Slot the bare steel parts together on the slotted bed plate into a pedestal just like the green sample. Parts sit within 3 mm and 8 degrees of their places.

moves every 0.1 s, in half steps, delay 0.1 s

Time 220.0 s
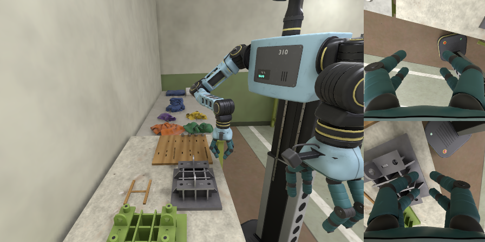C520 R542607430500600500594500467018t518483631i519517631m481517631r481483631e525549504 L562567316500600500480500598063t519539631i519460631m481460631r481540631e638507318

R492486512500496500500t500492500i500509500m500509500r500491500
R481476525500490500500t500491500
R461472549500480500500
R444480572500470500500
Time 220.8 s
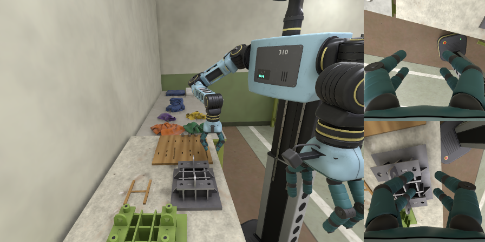C520 R532604444500600500599500487036t518474631i519526631m481526631r481474631e523540519 L562567316500600500480500598063t519539631i519460631m481460631r481540631e639507318

R437516620500450500500
R443516622500450502500
R451516621500450502500
R459516621500450502500
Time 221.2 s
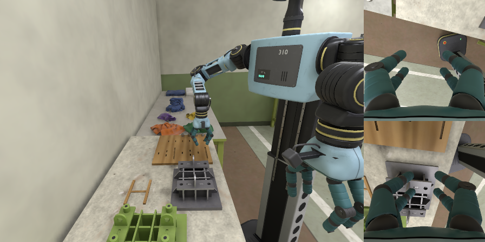C520 R521606462501600500599499514036t518474631i519526631m481526631r481474631e528529535 L562567316500600500480500598063t519539631i519460631m481460631r481540631e639507318

R467516621502450500500
R473516621502450500500
R481516621500450500500
R487516620500450502500
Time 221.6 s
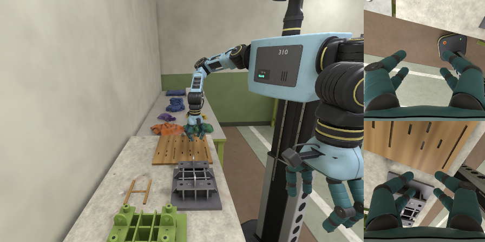C520 R515609481500600500591500541036t518474631i519526631m481526631r481474631e535518546 L562567316500600500480500598063t519539631i519460631m481460631r481540631e639507318

R495516622500450502500
R503516622500450502500
R511514622500448500500
R519514622500448500500
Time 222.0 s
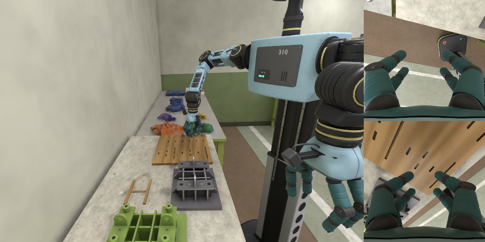C520 R514611500500600500577500564036t518474631i519526631m481526631r481474631e543508552 L562567316500600500480500598063t519539631i519460631m481460631r481540631e638507318

R525516621500450500500
R533516621500450500500e540454515
R541516623502450502500
R549516621502450502500
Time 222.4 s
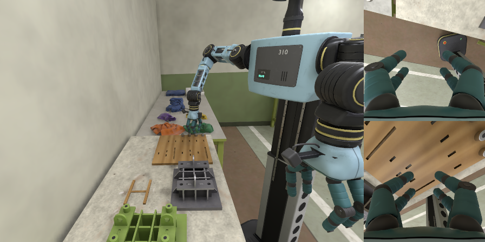C520 R517614519500600499556500583036t518474631i519526631m481526631r481474631e549500555 L562567316500600500480500598063t519539631i519460631m481460631r481540631e638507318

R557520622500450500500
R563524620500450500500
R567532620500450500500
R571544616502452500500
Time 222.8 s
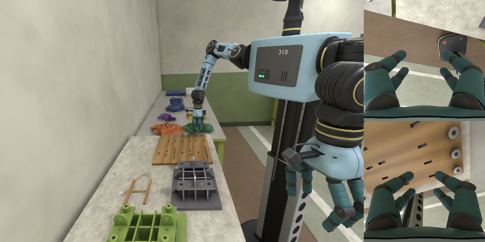C520 R525617538500600499531501595036t518474631i519526631m481526631r481474631e554494556 L562567316500600500480500598063t519539631i519460631m481460631r481540631e638507318

R569560602502458500500
R560576586502464500500
R544584561500476500500
R527584539500484502500
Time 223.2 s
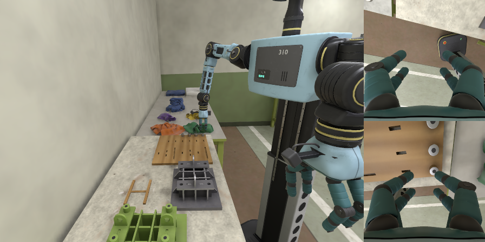C520 R536626555500600499508501600036t518474631i519526631m481526631r481474631e551496556 L562567316500600500480500598063t519539631i519460631m481460631r481540631e638507318

R513572520
R506556510
R502534506
R502516504502500500500
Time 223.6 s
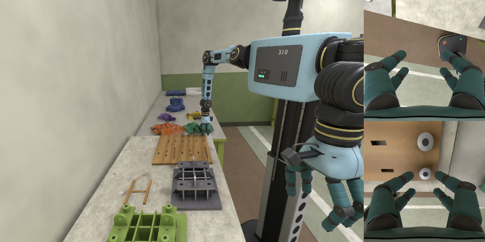C520 R539638559500600499501501600036t518474631i519526631m481526631r481474631e547508555 L562567316500600500480500598063t519539631i519460631m481460631r481540631e638507318

hold
hold
hold
hold
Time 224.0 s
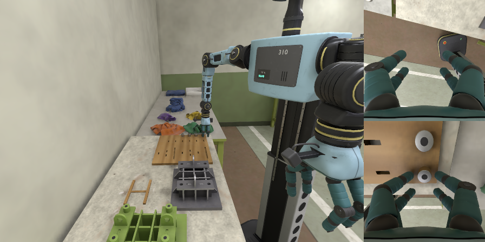C520 R539641559500600500501500600036t518474631i519526631m481526631r481474631e547510554 L562567316500600500480500598063t519539631i519460631m481460631r481540631e638507318

R500500500
Rt500506500i500493500m500494500r500506500
Rt500503500i500496499m500497499r500503499
Rt500508498i500486496m500486496r500514496
Rt500505500i500494500m500495500r500505500
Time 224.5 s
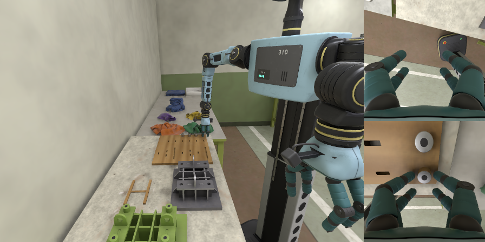C520 R539641559500600500501500600029t518477631i519522631m481523631r481477631e547510554 L562567316500600500480500598063t519539631i519460631m481460631r481540631e638507318

hold
Rt500497501i500504501m500499502r500501502
Rt500503499i500495498m500497499r500504499
Rt500511496i500482493m500484494r500516494
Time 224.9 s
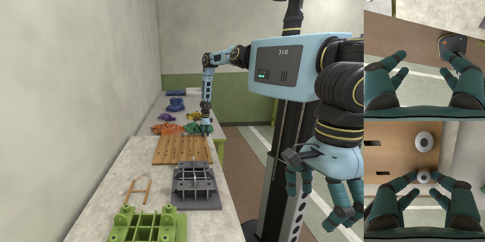C520 R539641559500600500501500600023t518479631i519519631m481517631r481483631e547510554 L562567316500600500480500598063t519539631i519460631m481460631r481540631e638507318

R502496500t500520492i500470486m500473486r500527486
R502482500t500521491i500469484m500474486r500526486
R502462498t500521491m500482489
R498438486m500483490r500517490
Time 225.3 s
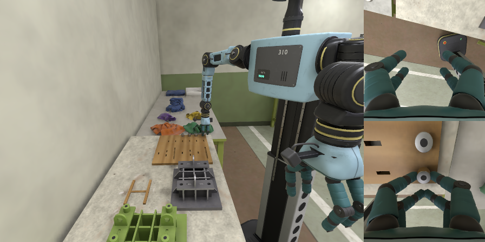C520 R539639560500600500501500600017t518482630i519516630m481505626r481495626e547509554 L562567316500600500480500598063t519539631i519460631m481460631r481540631e638507318

R491420470t500520492
R478414441500500500500i500471485m500484491r500516491
R468418413
R459432389
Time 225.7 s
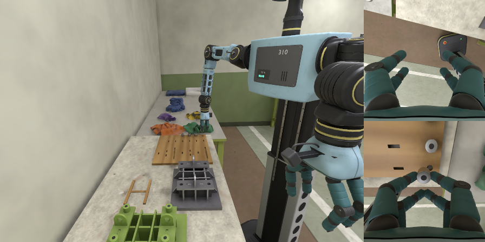C520 R537628554500600500501500600017t518483630i519516630m481505626r481495626e550499556 L562567316500600500480501598063t519539631i519460631m481460631r481540631e638507318

R457444377t500518492
R456458371t500518493i500472486m500485492r500515492
R458468367
R462474365
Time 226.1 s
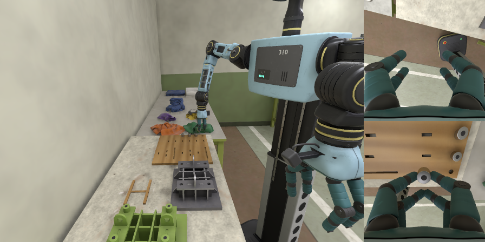C520 R530619535500600500501500600017t518483630i519516630m481505627r481495627e553494556 L562567316500600500480500598063t519539631i519460631m481460631r481540631e638507318

R466476361t500517493m500486492r500514492
R470476361i500473487
R472476361
R476476361
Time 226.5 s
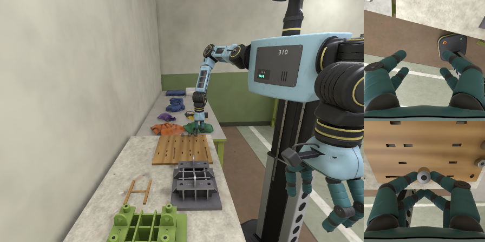C520 R524615513501600500501500600017t518483630i519516630m481505627r481495627e549500555 L562567316500600500480500598063t519539631i519460631m481460631r481540631e638507318

R480476358t500516494i500474488m500487493r500513493
R484476358
R488478358
R492478358498500502500e434578436
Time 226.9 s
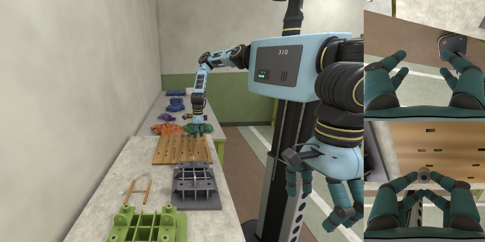C520 R520612491501600500501500600017t518483630i519516631m481505627r481495627e541511551 L562567316500600500480500598063t519539631i519460631m481460631r481540631e638507318

R496478358m500488494
R500476358i500475488r500512494
R506476358t500515494
R510476358
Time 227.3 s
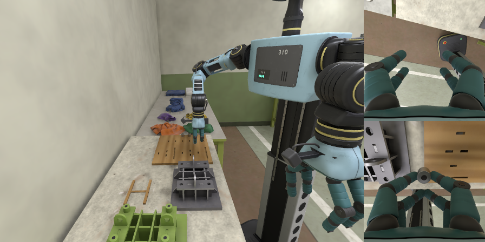C520 R519609468500600500501500600017t518483630i519516631m481506627r481494627e531524541 L562567316500600500480500598063t519539631i519460631m481460631r481540631e638507318

R514476358
R516476360
R520476359
R524478361
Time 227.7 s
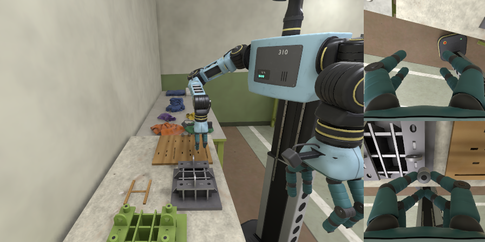C520 R520605446500600500501500600017t518483630i519516631m481506627r481494627e522535523 L562567316500600500480500598063t519539631i519460631m481460631r481540631e639507318

R528480361e476530361
R532488361
R536500363
R537522375
